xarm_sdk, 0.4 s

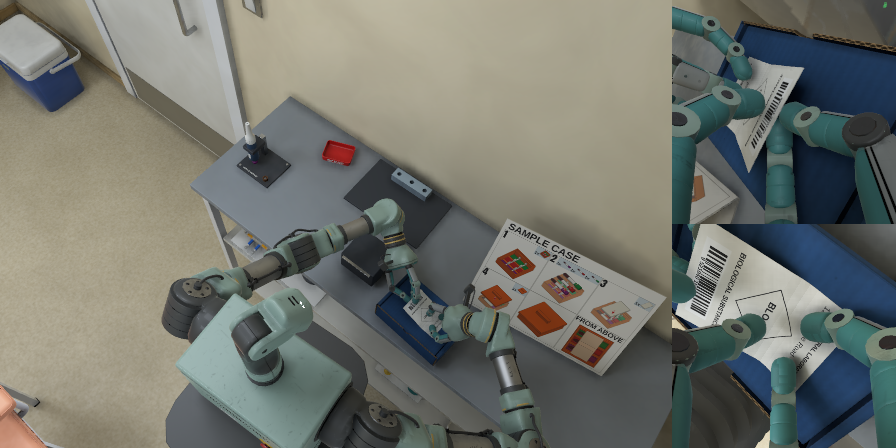R 455 -193 94, 8 53 -84, -13 -83 -54, 28, tips 0 -22 147, 19 10 146, -19 11 147. L 467 -105 99, -54 -70 -47, -68 69 -25, 8, tips 0 6 145, 20 -11 146, -5 -7 147. Base. Camera -120 -249 1533, 40 27 -87, 57 -82 1
right.set_servo_cartesian([454.5, -192.9, 93.7, -147.5, -0.1, -8.7])
right.set_gripper_position(166)
right.move_thumb(0.0, -21.9, 146.6)
right.move_index(19.4, 9.7, 146.1)
right.move_middle(-19.1, 10.7, 146.5)
left.set_servo_cartesian([466.7, -105.3, 99.2, -152.3, -57.9, -159.4])
left.set_gripper_position(50)
left.move_thumb(0.0, 5.6, 144.8)
left.move_index(19.8, -11.4, 146.5)
left.move_middle(-4.8, -6.6, 147.2)
base.move(0.0, 0.0, 0.0)

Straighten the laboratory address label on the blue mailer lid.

right.set_servo_cartesian([453.6, -193.7, 87.8, -147.9, 0.2, -8.8])
right.set_gripper_position(263)
right.move_thumb(0.0, -22.1, 146.6)
right.move_index(31.2, 23.5, 150.0)
right.move_middle(-23.6, 16.4, 148.6)
left.set_servo_cartesian([469.3, -96.8, 99.8, -152.2, -57.9, -159.4])
left.set_gripper_position(0)
left.move_thumb(0.0, 2.3, 143.0)
left.move_index(19.5, -11.2, 146.5)
left.move_middle(2.1, 1.4, 141.8)
